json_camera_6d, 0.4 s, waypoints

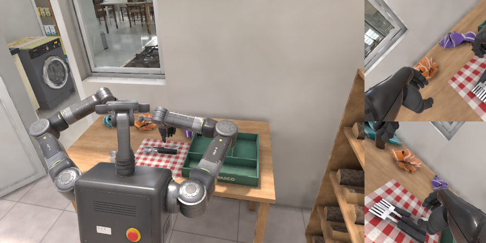R -89 86 1329, 6 85 53, 13 -53 84, 33, tips 15 23 124, 21 70 125, 4 71 125, -12 72 121, -27 74 109. L -294 -2 1362, 7 85 53, -39 51 -76, 34, tips 15 -22 124, 21 -71 126, 4 -71 125, -12 -72 122, -28 -74 110. Base. Camera 1605, -6 -84 -53
{"right": {"position": [-0.089, 0.086, 1.329], "rotation": [-0.989, -0.016, 0.144, 0.131, -0.534, 0.835], "gripper": 0.033, "thumb": [0.015, 0.023, 0.124], "index": [0.021, 0.070, 0.125], "middle": [0.004, 0.071, 0.125], "ring": [-0.012, 0.072, 0.121], "little": [-0.027, 0.074, 0.109]}, "left": {"position": [-0.294, -0.002, 1.362], "rotation": [0.917, 0.158, -0.367, -0.394, 0.511, -0.764], "gripper": 0.034, "thumb": [0.015, -0.022, 0.124], "index": [0.021, -0.071, 0.126], "middle": [0.004, -0.071, 0.125], "ring": [-0.012, -0.072, 0.122], "little": [-0.028, -0.074, 0.110]}, "base": [0.000, 0.000, 0.000]}

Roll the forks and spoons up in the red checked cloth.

{"right": {"position": [-0.041, 0.084, 1.339], "rotation": [-0.994, 0.010, 0.105, 0.084, -0.533, 0.842], "gripper": 0.034, "thumb": [0.015, 0.022, 0.124], "index": [0.021, 0.072, 0.125], "middle": [0.004, 0.071, 0.125], "ring": [-0.012, 0.073, 0.121], "little": [-0.027, 0.075, 0.109]}, "left": {"position": [-0.254, 0.023, 1.375], "rotation": [0.909, 0.168, -0.382, -0.412, 0.507, -0.757], "gripper": 0.034, "thumb": [0.015, -0.022, 0.124], "index": [0.021, -0.071, 0.125], "middle": [0.004, -0.071, 0.125], "ring": [-0.012, -0.072, 0.122], "little": [-0.028, -0.074, 0.110]}, "base": [0.000, 0.000, 0.000]}
